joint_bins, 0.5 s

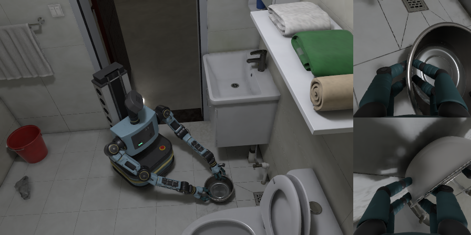R joints 44 -10 -64 29 47 -13 -57, 612 118 58, 59 54 -59, -19 81 55, 2, tips 18 -6 129, 19 12 129, -19 6 130, -19 -6 129. L joints 13 20 -12 79 12 -51 124, 596 301 62, 62 4 -78, 32 -93 20, 0, tips 19 7 129, 19 -5 130, -19 -7 129, -19 7 129. Torso joints 26. Camera 1271 -659 1861, -55 47 -69, 72 69 -10

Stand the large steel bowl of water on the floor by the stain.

133 111 132 91 240 136 11 0 128 128 128 128 127 128 128 128 128 128 127 130 130 127 127 120 128 133 126 0 128 128 128 128 128 127 128 128 127 128 128 128 127
